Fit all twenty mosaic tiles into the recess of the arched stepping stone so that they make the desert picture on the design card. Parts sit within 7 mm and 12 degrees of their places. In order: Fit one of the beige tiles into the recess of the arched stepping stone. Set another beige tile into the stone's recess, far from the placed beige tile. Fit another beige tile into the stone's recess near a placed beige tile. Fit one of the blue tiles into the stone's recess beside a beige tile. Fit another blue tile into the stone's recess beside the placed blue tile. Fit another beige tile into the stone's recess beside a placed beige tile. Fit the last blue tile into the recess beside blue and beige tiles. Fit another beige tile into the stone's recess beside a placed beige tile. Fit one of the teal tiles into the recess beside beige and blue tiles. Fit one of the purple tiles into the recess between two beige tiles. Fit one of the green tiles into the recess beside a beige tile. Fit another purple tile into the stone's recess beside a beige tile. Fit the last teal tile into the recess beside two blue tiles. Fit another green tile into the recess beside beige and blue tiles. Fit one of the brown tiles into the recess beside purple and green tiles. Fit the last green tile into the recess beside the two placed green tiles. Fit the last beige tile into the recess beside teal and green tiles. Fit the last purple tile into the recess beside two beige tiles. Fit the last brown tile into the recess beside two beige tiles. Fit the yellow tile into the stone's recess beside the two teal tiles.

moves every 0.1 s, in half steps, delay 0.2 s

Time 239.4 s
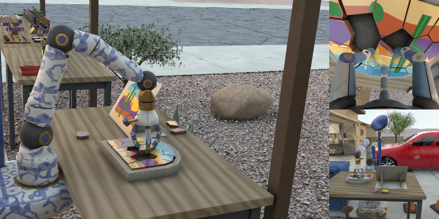C517 R493666655505600503487497599050t500468646i529517646m471517646e417568640

R505500503500502500500
R505498503
R503498503500502500500
hold
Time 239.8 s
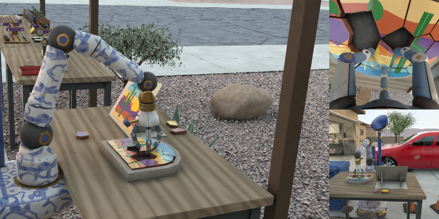C517 R494667655505600503488497599050t500468646i529517646m471517646e418569640

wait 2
Rt500508497i488495496m512495496
R500498500t500499500i499500500m501500500
Ri501500500m499500500
Rt500499500i501501500m499501500
R500494500t500498500i501501500m499501500
R500490500t500497500i502501500m498501500
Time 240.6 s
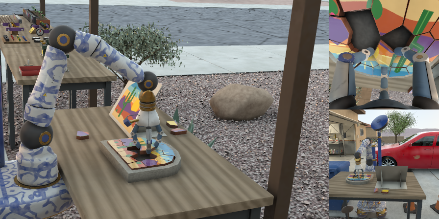C517 R494666655505600503488497599054t500466646i531518646m469518646e418569640

R499484498t500491500i507504500m493504500
R498478501t500490500i508504500m492504500
R488480508501498502500
R476484517500494500500
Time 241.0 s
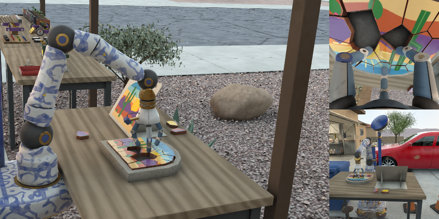C517 R494663655505600503488497599068t500458646i536521646m464521647e417568639

R458492530498490501500
R443496542498486501500
R428498555499482502500
R417498560499480502500
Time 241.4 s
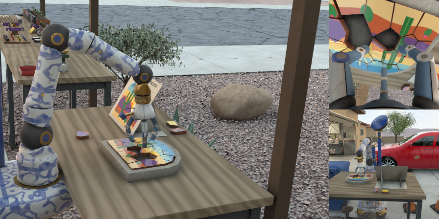C517 R485661661505600503481498598074t500455646i539523646m461523646e411566636

R410500566499478502500
R407500569499478502500
R409500568499478502500
R408498566499476502500
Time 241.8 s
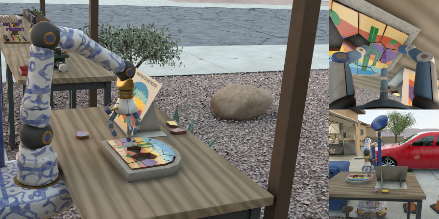C517 R467661675504600502467499594074t500455646i539523646m461523646e404565630

R407498569499476504500
R407500569499478504500
R409500568499478504500
R410500566499478504500
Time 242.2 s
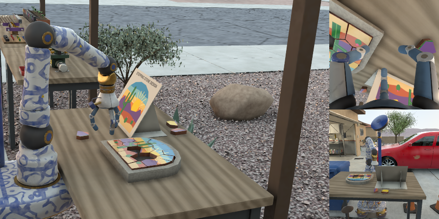C517 R447661689502600501452500587074t500455646i539523646m461523646e401565629

R417502562499480504500
R428504555501482502500
R446512539501488502500
R466516526501492502500
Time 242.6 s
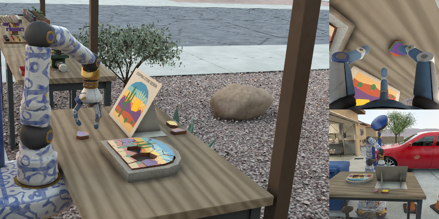C517 R430661701501600500439501579074t500455646i539523646m461523646e401565633

R485514512
R495508505501498502500
hold
R500502500
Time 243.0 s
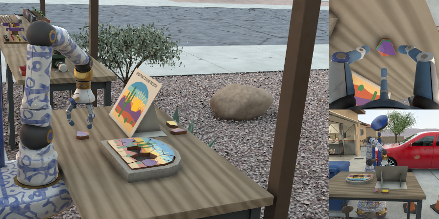C517 R425664705500600500436500577074t500455646i539523646m461523646e401565636

hold
hold
hold
R500512500t500505500i496497500m504497500
R498522499
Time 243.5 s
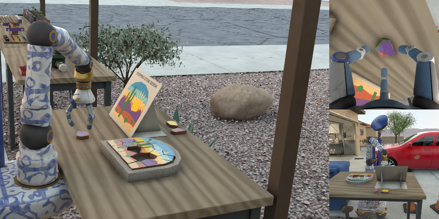C517 R425664705500600500436500577074t500455646i539523646m461523646e401565636

R498532499502502499500t500505500i496498500m504498500
R498538499t500505500i496498500m504498500
R498536499t500504500i496498500m504498500
R498530499t500504500i496498500m504498500
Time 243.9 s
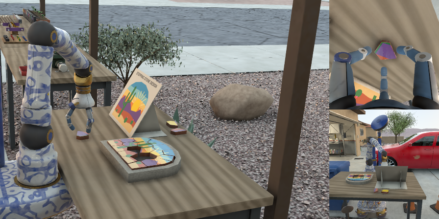C517 R424671704500600501437500577064t500461646i535520646m465520647e402566638

R500520500t500504500i496498500m504498500
R500510500t500504500i496498500m504498500
Rt500504500i496498500m504498500
Rt500504500i496498500m504498500
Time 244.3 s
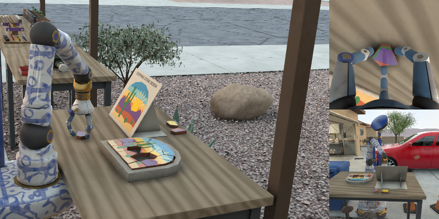C517 R424676705500600501437500578053t500466646i530517646m470518647e402566641

R500500500501500502500t500504500i496498500m504497500
Rt500501500i496497500m500499500
Rt500503499i496498499m504497499
Rt500509497i488493495m513493495
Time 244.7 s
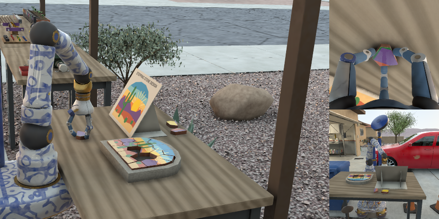C517 R424676704499600501437499578047t500469647i527515647m472516647e403566641

Rt500516494i481489491m521488491
Rt500518494i479488490m522487490
hold
R500496500
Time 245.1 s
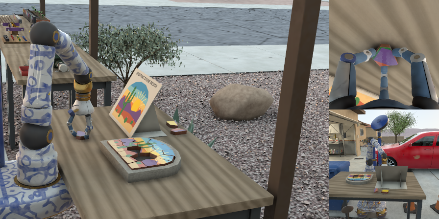C517 R424676704499600501437499578043t500471646i525515646m474516646e403566641

R500490500t500516494
R500478500
R502464499500502500500
R505452496500508500500
R509446494500514500500
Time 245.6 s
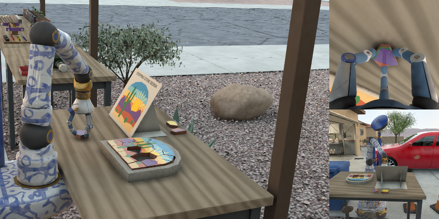C517 R424673705499600501437499578043t500471646i525515646m474516646e402566638

R512454491500520500500
R515464486500524500500
R517476485500530500500
R520484482500536500500
